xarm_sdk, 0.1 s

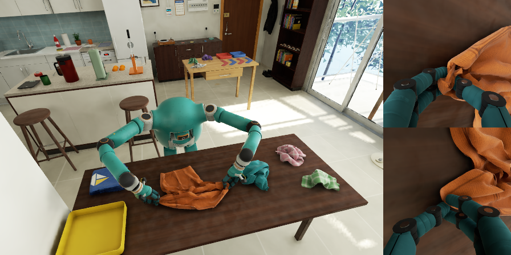R 604 -220 29, 0 45 -89, 9 89 44, 0, tips 0 -5 146, 12 6 148, -12 1 145. L 596 185 35, 1 -40 -92, 21 -89 39, 0, tips 0 10 146, 12 -6 147, -12 -4 146. Base. Camera 1272 -115 959, -81 14 -58, 20 98 -5
right.set_servo_cartesian([603.6, -219.9, 28.8, 153.6, -2.3, 175.5])
right.set_gripper_position(0)
right.move_thumb(0.0, -4.9, 145.7)
right.move_index(11.5, 6.0, 147.7)
right.move_middle(-11.5, 0.7, 145.4)
left.set_servo_cartesian([596.3, 185.0, 34.9, 156.7, 4.4, 11.2])
left.set_gripper_position(0)
left.move_thumb(0.0, 9.6, 145.9)
left.move_index(11.5, -5.8, 147.2)
left.move_middle(-11.5, -4.1, 146.4)
base.move(0.0, 0.0, 0.0)

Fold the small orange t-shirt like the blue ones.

right.set_servo_cartesian([603.5, -226.2, 27.8, 153.1, -2.5, 175.5])
right.set_gripper_position(4)
right.move_thumb(0.0, 6.4, 140.1)
right.move_index(11.5, -5.3, 142.1)
right.move_middle(-11.5, -4.6, 142.9)
left.set_servo_cartesian([594.4, 190.6, 33.0, 156.1, 5.3, 11.2])
left.move_thumb(0.0, -2.4, 140.3)
left.move_index(11.5, 4.4, 142.7)
left.move_middle(-11.5, 3.8, 142.9)
base.move(-0.2, -0.2, 0.0)
